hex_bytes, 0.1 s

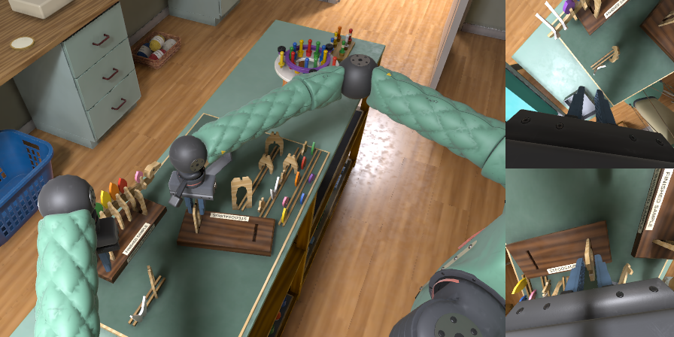R -149 953 734, 0 100 1, -99 0 14, 20. L -306 793 465, 0 100 0, 97 0 26, 20. Camera 1069, 0 73 68, 100 0 0

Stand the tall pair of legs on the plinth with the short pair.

800802791800800800D1F800800800800800800D0F
